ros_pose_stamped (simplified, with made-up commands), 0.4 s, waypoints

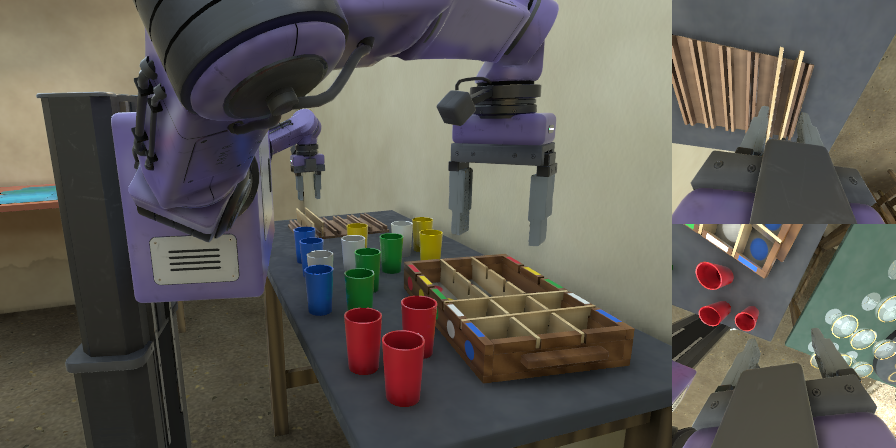R 399 -263 249, 0 0 -100, 74 -67 0, 75. L 209 668 123, 1 -1 -100, -98 -22 -1, 42. Base. Camera 183 -761 384, 7 97 -24, 100 -8 -3
right_pose: {position: {x: 0.3993, y: -0.2628, z: 0.2485}, orientation: {x: 0.914, y: 0.407, z: 0.001, w: 0.000}}
right_gripper: {position: 0.0750}
left_pose: {position: {x: 0.2086, y: 0.6678, z: 0.1235}, orientation: {x: 0.780, y: -0.625, z: 0.005, w: 0.000}}
left_gripper: {position: 0.0424}
base: {forward: 0.0000, left: 0.0000, turn_left: 0.000}

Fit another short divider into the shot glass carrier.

right_pose: {position: {x: 0.3995, y: -0.2631, z: 0.2483}, orientation: {x: 0.914, y: 0.407, z: 0.001, w: 0.001}}
left_pose: {position: {x: 0.1930, y: 0.6910, z: 0.1229}, orientation: {x: 0.780, y: -0.625, z: 0.001, w: -0.001}}
